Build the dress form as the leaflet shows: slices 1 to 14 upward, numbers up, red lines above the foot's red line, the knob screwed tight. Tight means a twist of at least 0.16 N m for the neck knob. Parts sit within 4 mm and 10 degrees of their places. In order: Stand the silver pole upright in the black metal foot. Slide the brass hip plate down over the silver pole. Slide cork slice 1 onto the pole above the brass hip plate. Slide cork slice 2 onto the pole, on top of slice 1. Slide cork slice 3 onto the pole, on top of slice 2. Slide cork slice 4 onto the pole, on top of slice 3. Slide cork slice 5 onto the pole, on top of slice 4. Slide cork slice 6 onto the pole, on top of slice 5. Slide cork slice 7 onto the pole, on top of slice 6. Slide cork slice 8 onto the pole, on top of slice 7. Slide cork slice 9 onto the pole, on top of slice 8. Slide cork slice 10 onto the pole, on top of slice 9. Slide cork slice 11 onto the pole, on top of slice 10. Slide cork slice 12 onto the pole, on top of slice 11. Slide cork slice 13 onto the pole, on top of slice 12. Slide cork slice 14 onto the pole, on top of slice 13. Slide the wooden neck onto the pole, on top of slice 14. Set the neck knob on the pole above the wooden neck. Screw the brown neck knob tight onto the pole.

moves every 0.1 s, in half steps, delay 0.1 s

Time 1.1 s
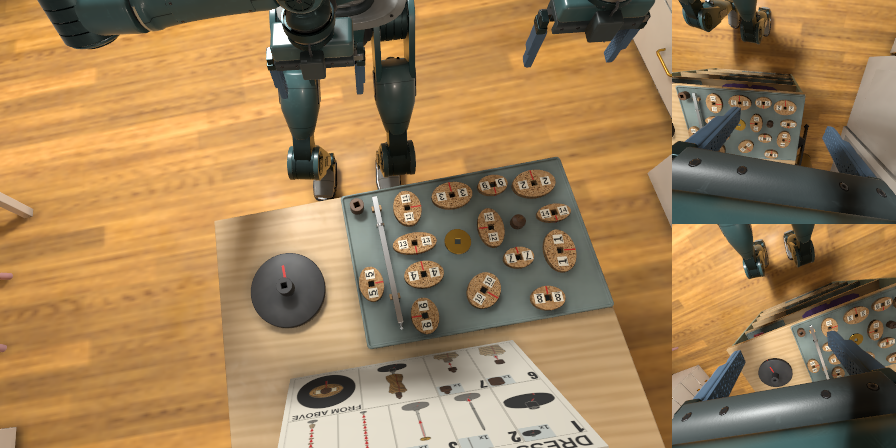C570 R482655363500600500600500500110e407611369 L576652371500600500600500500110e609601438

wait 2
L498500496498500502500
L498502490492500502500
L497504482488500504500
L495504474484498505500
L493504466480498507500
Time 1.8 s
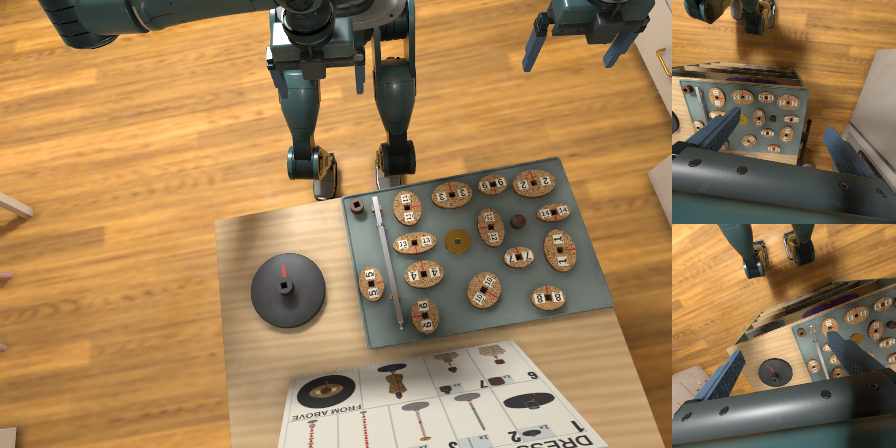C570 R482655363500600500600500501110e407611369 L575652368498600494600502501110e610603438

L491502460474500511500e520542503
L489498454470500513500e522550503
L486492448464498515500e520552503
L480486441459498517500e518554499
L476480437455500519500
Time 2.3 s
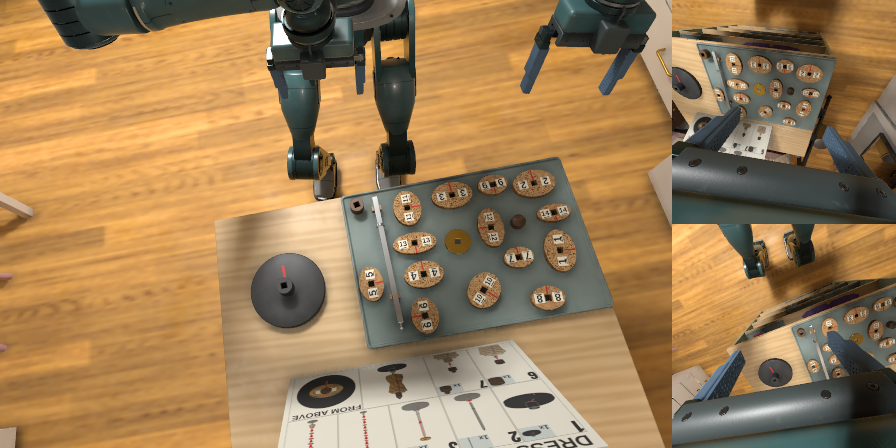C570 R482655363500600500600500501110e407611369 L572652356487593466599514500110e614613439

L476470435451500520500
L472460433449500522500
L472452433445502522500
L474448437441504518500
L476454443442504510500e505590480
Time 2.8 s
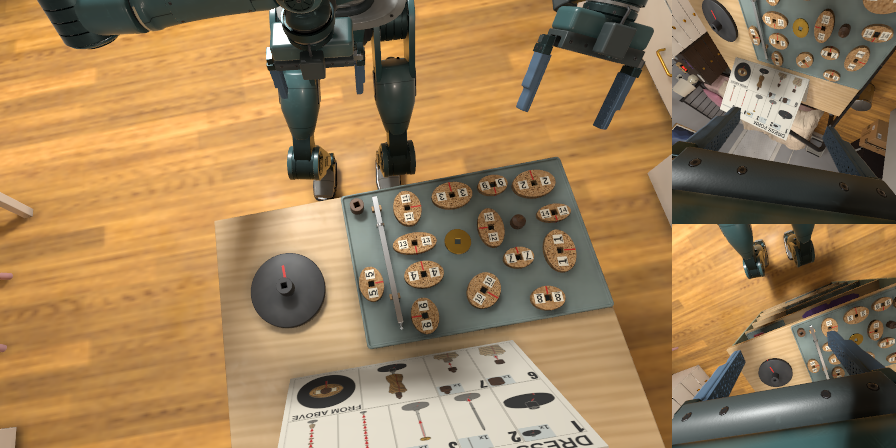C570 R482655363500600500600500500110e407611369 L565642338470563428594530488110e619630438

L478468451446506498500e497570478
L477482459452508486500e495558478
L477496465459506477500e495550478
L475504469461506469500e493540476
L469504471461508467500e495532480
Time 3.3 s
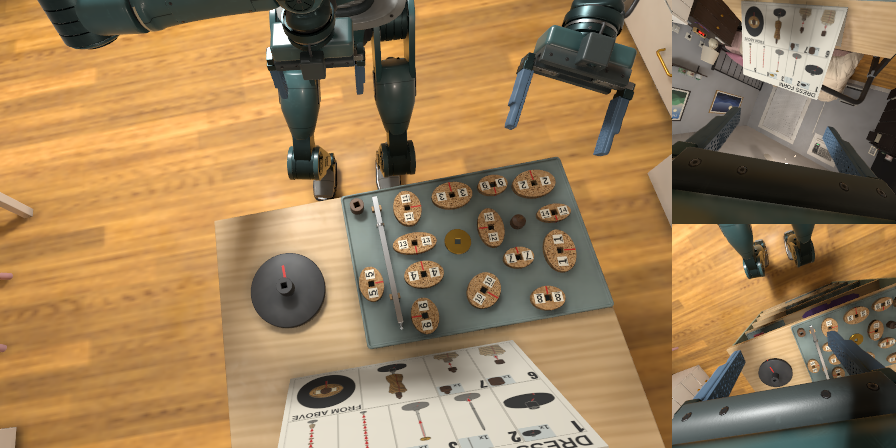C570 R482655363500600500600500500110e407611369 L559636326469529409595512471110e618649432

L461498473459510467500e493528476
L451484474453514470500e491526472
L437466478449520476500e487528464
L420450485445528482500e485524456
L402440497440538486500e482518447
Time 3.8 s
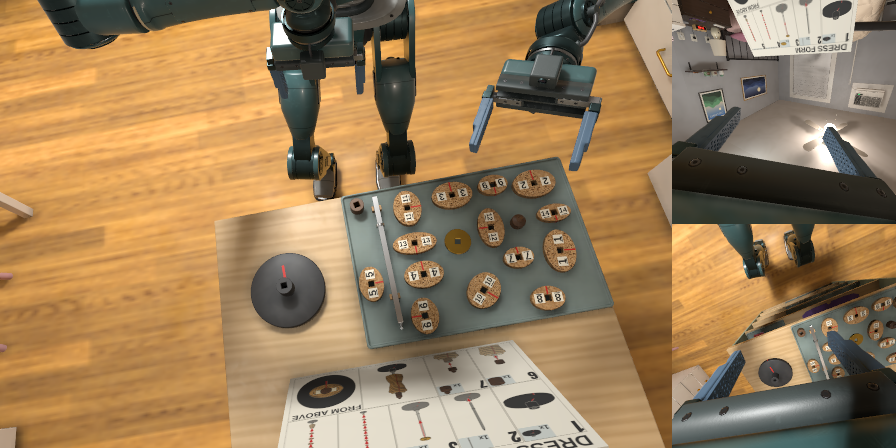C570 R482655363500600500600500500110e407611369 L545631320460497409588472462110e615657424

L392444513442546488500e480512443
L385456528448552484500
L383476542455554479500
L384496554461556475500e474492441
L390520560465558467500e474486443
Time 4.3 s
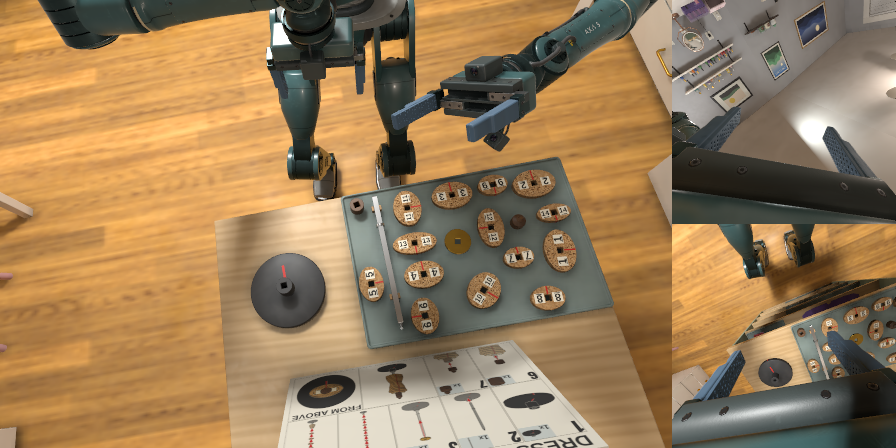C570 R482655363500600500600500500110e407611369 L515620326422469445560439449110e610659408

L398548565469558457500e474474443
L412568565474556451500e474470447
L430586562478552447500e472464449
L450598554482548441500e475458455
L475608545484544435500
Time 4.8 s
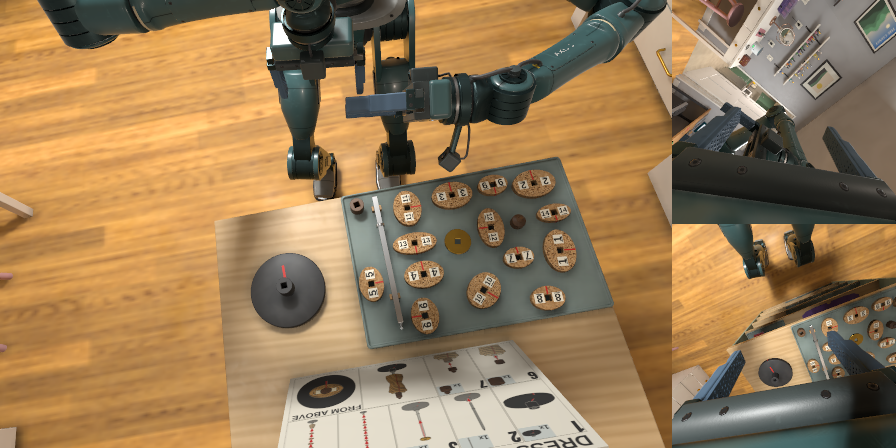C570 R482655363500600500600500500110e407611369 L491637343400501498500412452110e602652393

L497610532488538434500
L519606521490532432500
L540598509490526432500
L554586500492522434500
L564572492492516436500e473450477
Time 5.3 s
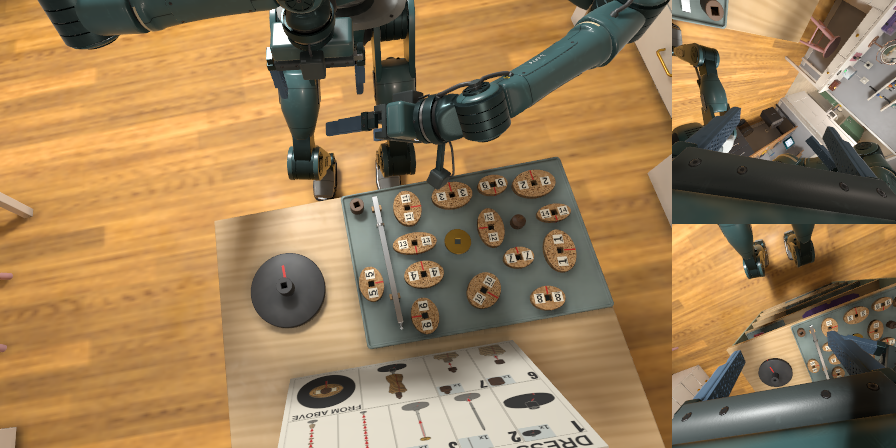C570 R482655363500600500600500500110e407611369 L494665349423560524436429470110e595640384

L572558486494512438500e477448483
L577544482494508442500
L575530478494504446500
L571518478494502452500
L563510482495500458500
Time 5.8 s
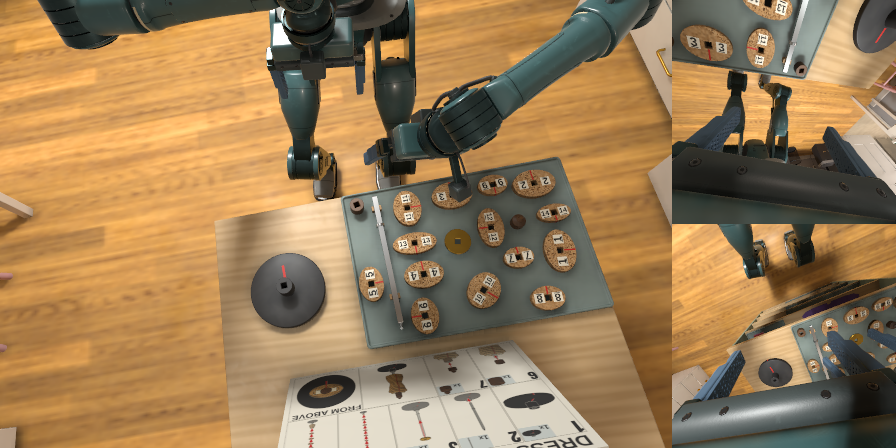C570 R482655363500600500600500501110e407611369 L514678344468591524406472480110e589629380

L555504484495498464500
L544498485497498472500
L534496489497498480500
L522498493498500486500
L512500496
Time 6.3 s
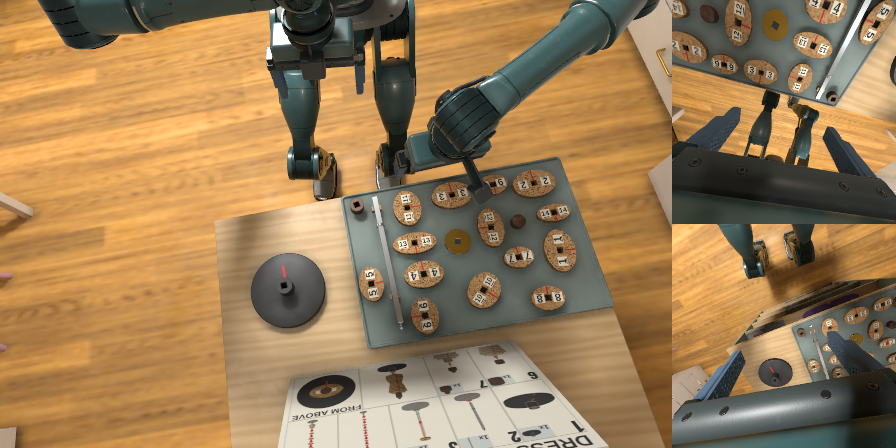C570 R482655363500600500600500500110e407611369 L526678341493598521402498479110e586623379

L502500500500500498500
hold
hold
L500500500
B502499499
B512493496
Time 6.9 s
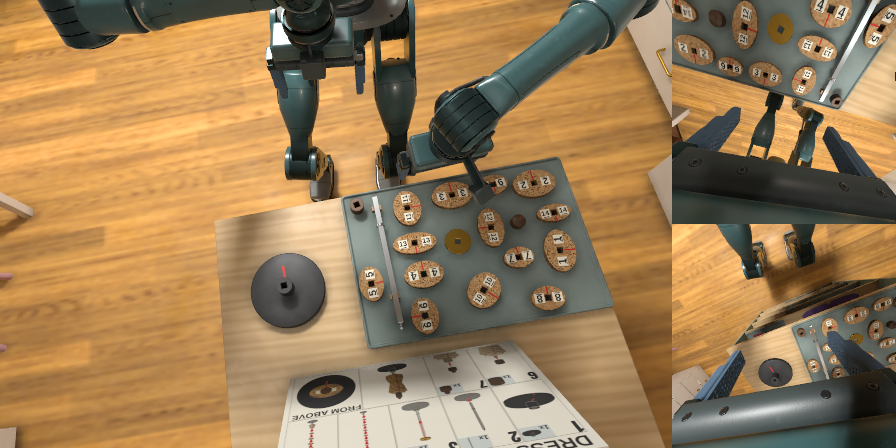C570 R482655363500600500600500500110e407611369 L527678341495598521402500479110e586623378

B525485492
B537478489
B543475487
B542476487
B535480489
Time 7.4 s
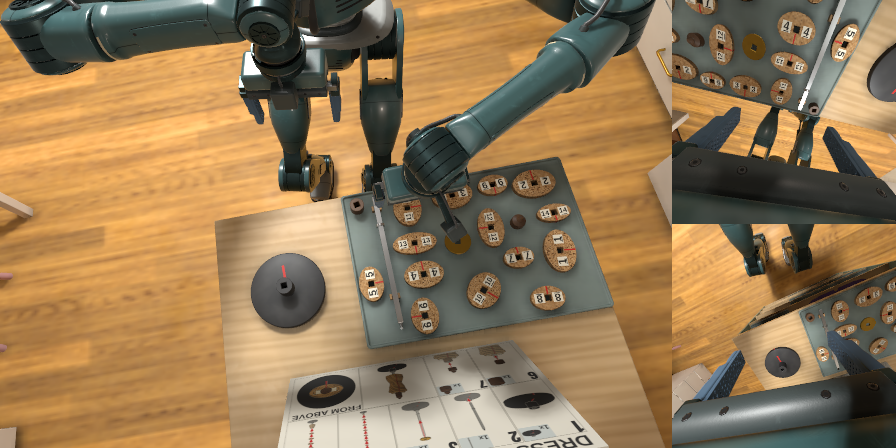C570 R471655349500600500600500497110e396611357 L515678325496598521402500482110e575623361

B522487493
hold
hold
hold
hold
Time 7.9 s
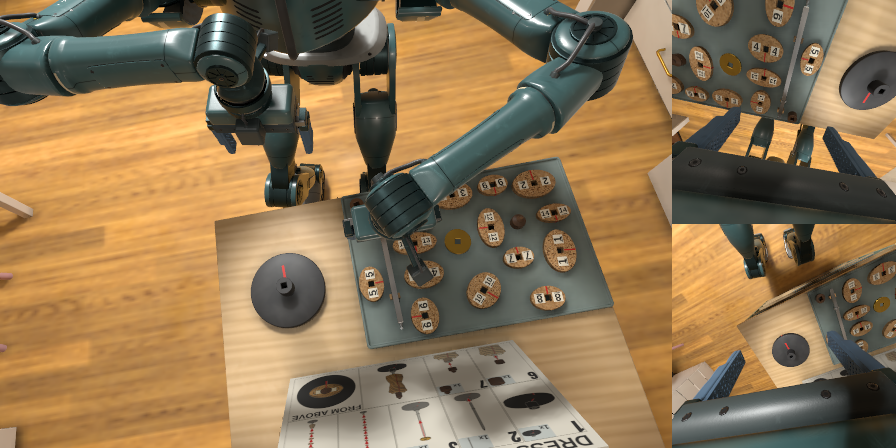C570 R462655339500600500600500495110e388611349 L506678314496598521401500484110e567623348

hold
hold
hold
hold
R486504488502504500500 L500516496506500502460
R473510473506510498500 L500532494514500504460
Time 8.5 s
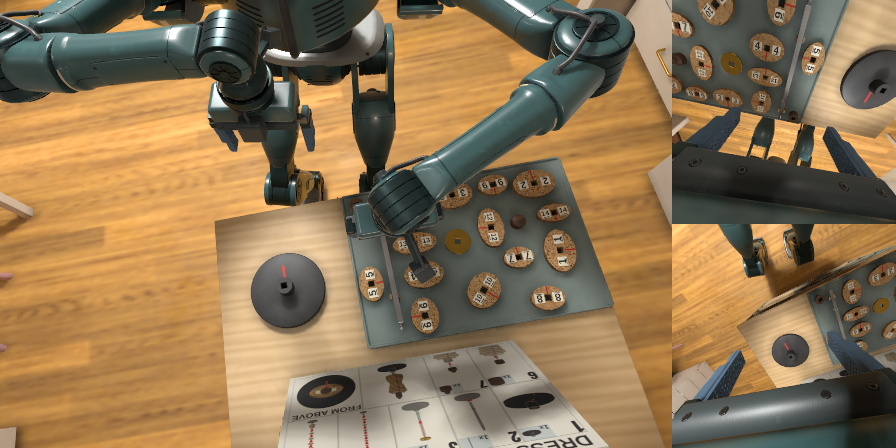C570 R463655339500600500600500495110e388611349 L507678314496598521401500484110e568623349

R457516455514524498500 L498552490524500505460
R446520444524538497500 L498568486530498505460
R436526434530548493500 L498584486534498505460
R428530426532554489500 L500590486534500505460
R424532422532558485500 L498582488528500505460
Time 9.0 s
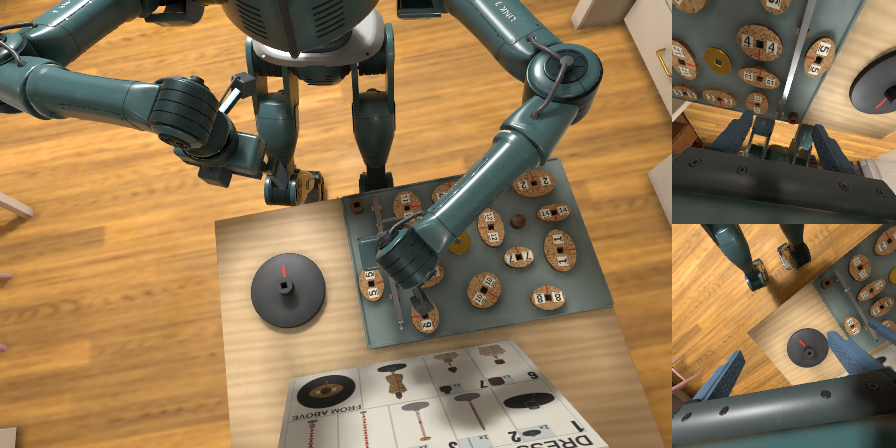C570 R450659327506599515595499469110e380619350 L507693311492590542401499483073e560633343

R424532422531558481500 L498570492520500505460
R424534424527558479500 L500552496510500502461
R426536424525560475500 L502536498
R428538424523560473500 L500518500
R430540424519558471500e482540507 L500506500
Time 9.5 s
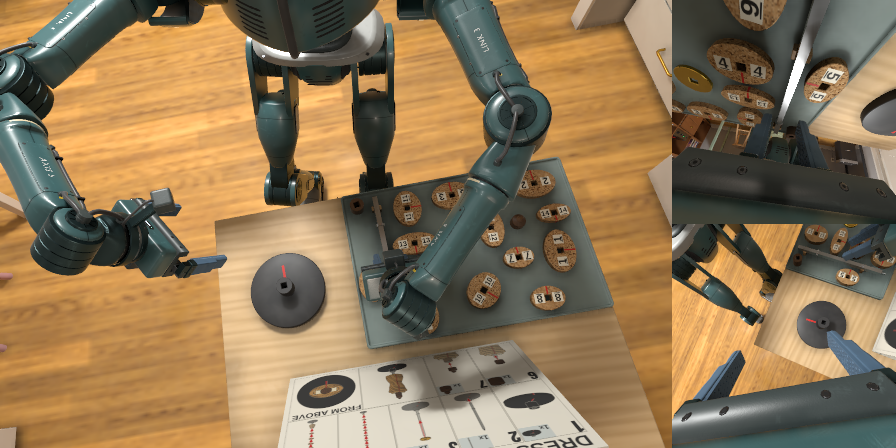C570 R430668306538587531564499423110e370631352 L506710309489582557401498483028e551646339

R440540434515552472500e484534511
R450540446509544476500
R469536465505526484500
R483528481502512494500
R494516492
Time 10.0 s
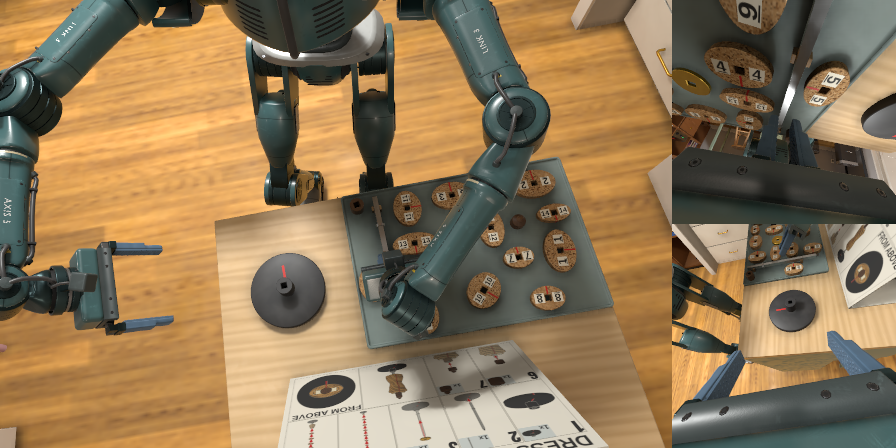C570 R415679290568571518526500404110e367641354 L506711309489582556401499483016e551646339

hold
hold
hold
R500500500 L497500520
L495498540
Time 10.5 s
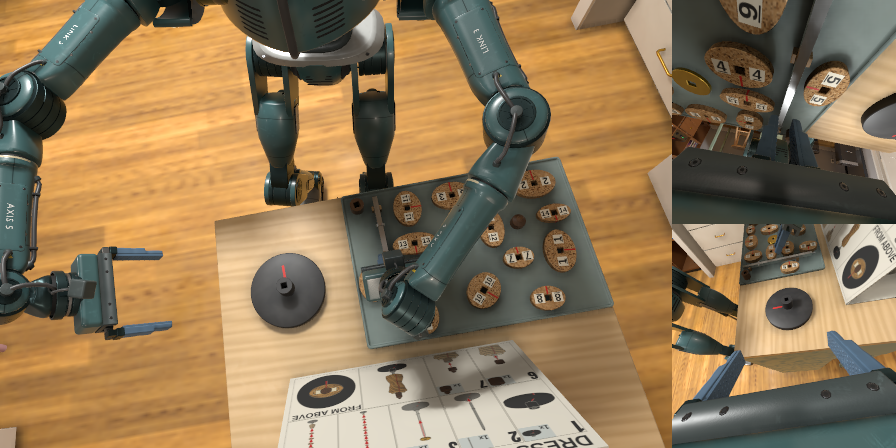C570 R414681289568571518525500403110e367642354 L506711310489582556401499483016e551646339

L492498554
L490502558
L493524544
L495544524e502514502
L498548510
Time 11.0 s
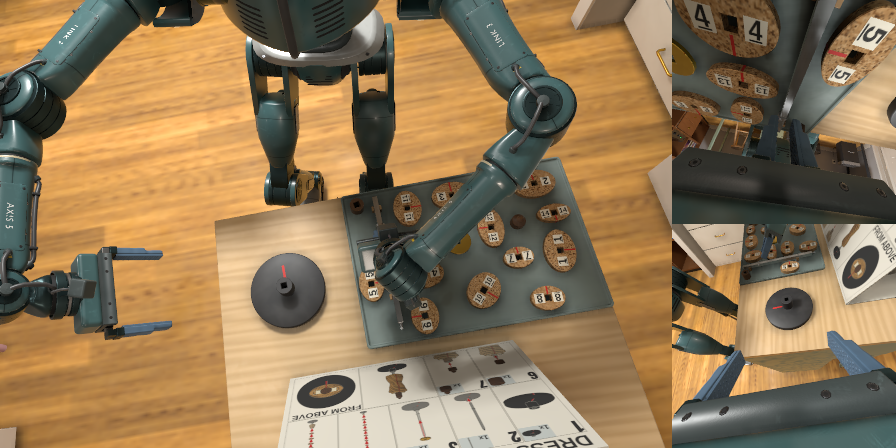C570 R414681289568571518525500403110e367642354 L504714322489582556401499483016e560646343

L498540502
L500524500
hold
hold
hold
L500498500500500500484
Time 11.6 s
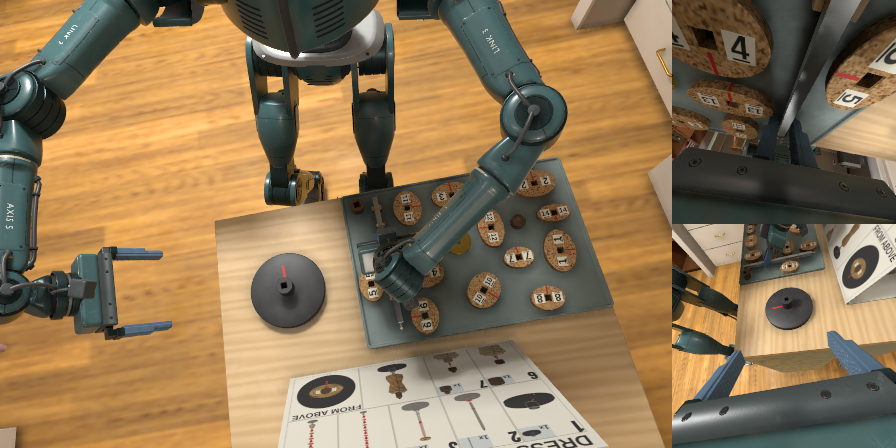C570 R414681289568571518525500403110e367642354 L504721323489582556401499483016e558649342

hold
L500500500
hold
L500490500
L500470500
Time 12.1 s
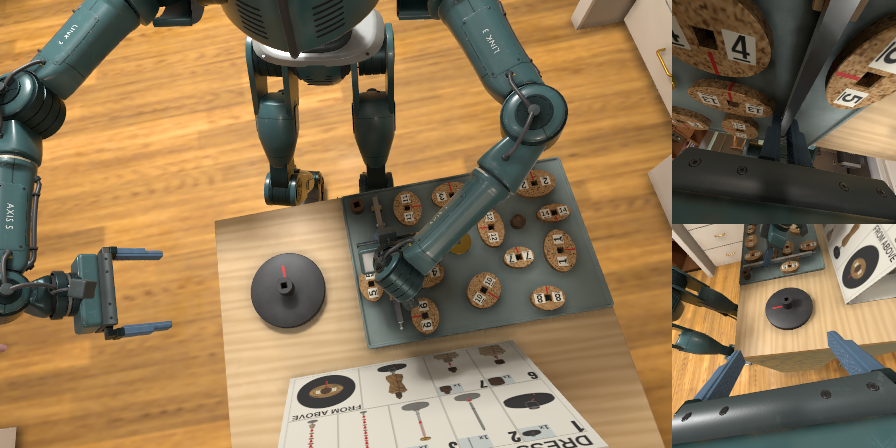C570 R414681289568571518525500403110e367642354 L504721323489582556401499483009e558649342

L496442498
L492416496
L484398491496500500500
L476386485486500498500
L467390481472498495500
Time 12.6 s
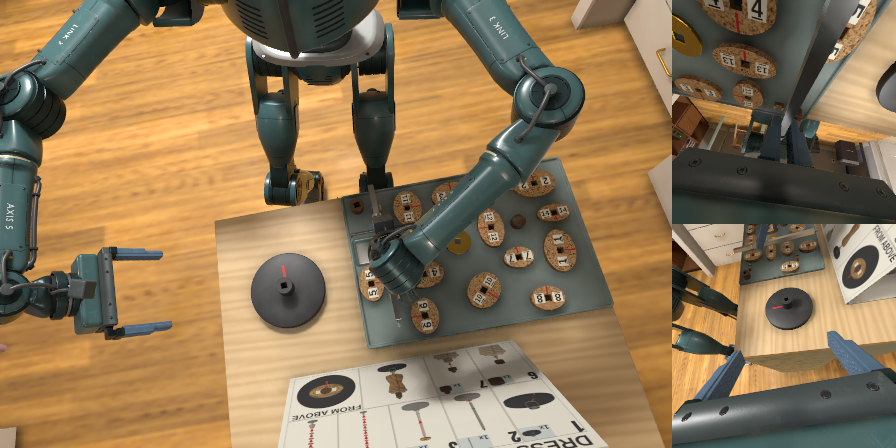C570 R414681289568571518525500403110e367642354 L502701322489584554401498483009e560641343

L461406479456498493500
L459428477448498490500
L457446475448498490500e486436506
L457458475448498490500
L457468475446498490500
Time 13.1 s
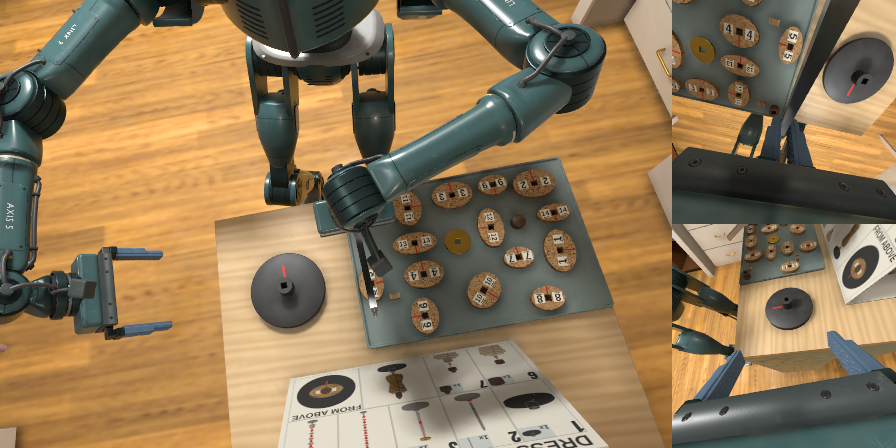C570 R414681289568571518525500403110e367642354 L491680316496599515402499482009e559623344

L457476475446498490500
L457482475448500490500
L457488473448500490500
L457492473446498490500
L457498473446498488500
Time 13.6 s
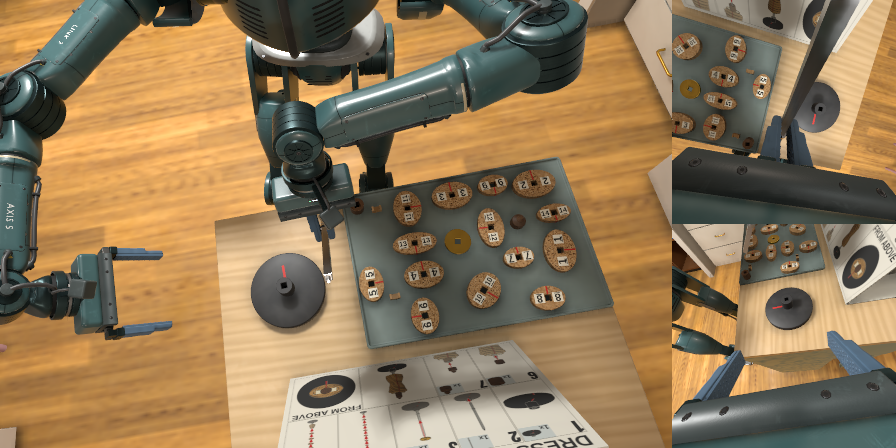C570 R414681289568571518525500403110e367642354 L479675309506594466402499481009e550612344

L453504472446498488500
L449512470446498488500e406490491
L447522468448498488500e394502491
L445532468456498491500
L445546470472500495500
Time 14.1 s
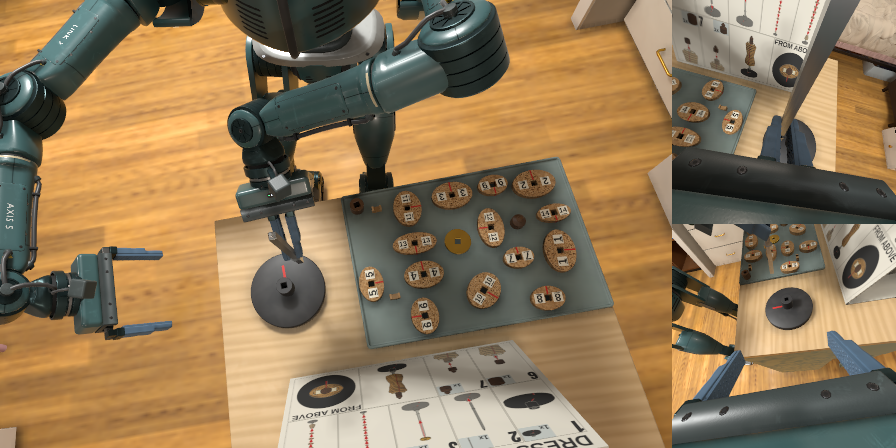C570 R414681289568571518525500403110e367642354 L466678301516566426402500479009e527608341

L455552477486500498500
L470544485
L484528491
L494512496
hold
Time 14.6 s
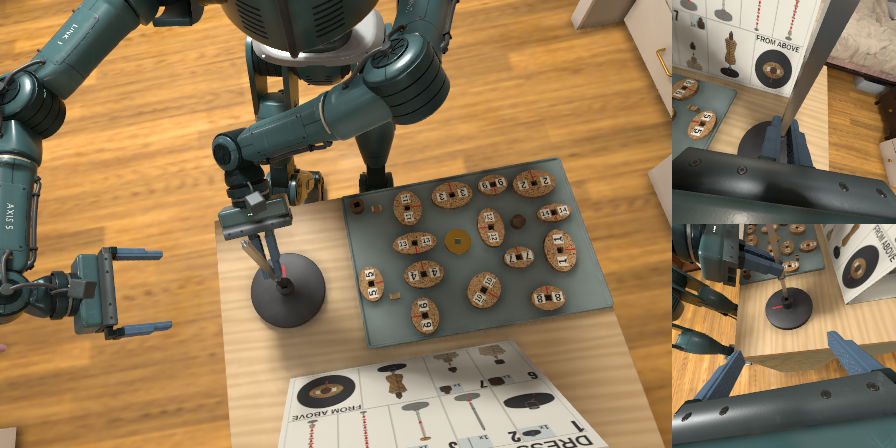C570 R414681289568571518525500403110e367642354 L457689296517558421402499478009e511618339

hold
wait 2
L502510500
L502524500
L500534502
L500538502
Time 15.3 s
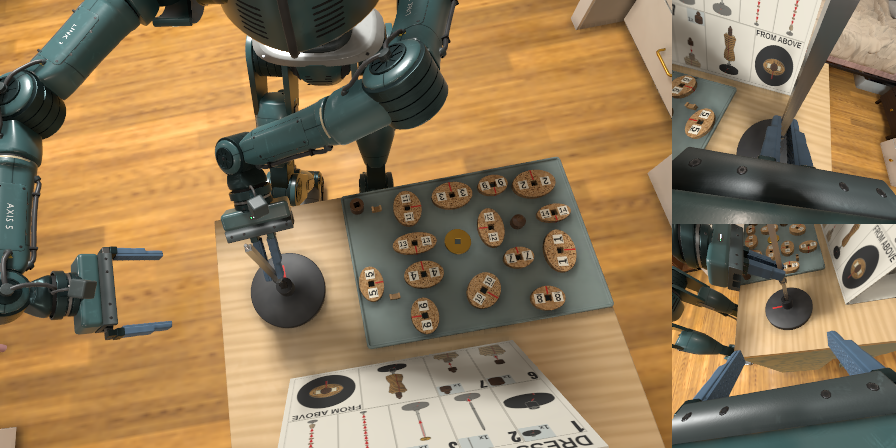C570 R414681289568571518525500403110e367642354 L457692296517558421402499478009e511620339

L500534500
L500526500
L500514500
hold
hold
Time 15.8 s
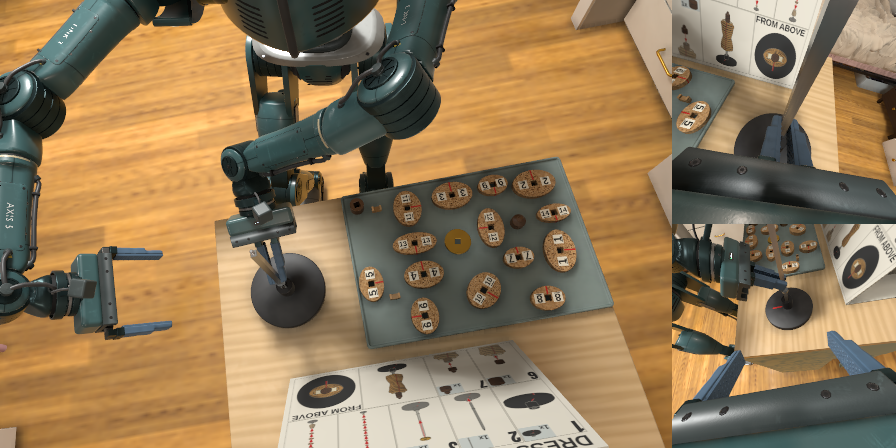C570 R414681289568571518525500403110e367642354 L457699296518558420402499478009e509625338

L500504500500500500540
L500504500500500500540
L500504500500500500540
L500500500500500500540
L500498502500500500533
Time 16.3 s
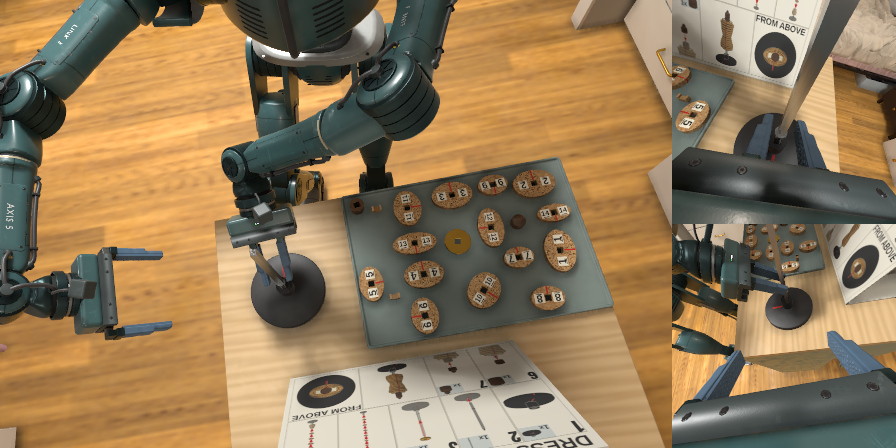C570 R414681289568571518525500403110e367642354 L457699296518558420402499478034e509625338

hold
L500500500
hold
L500500502
L501490516e500484504
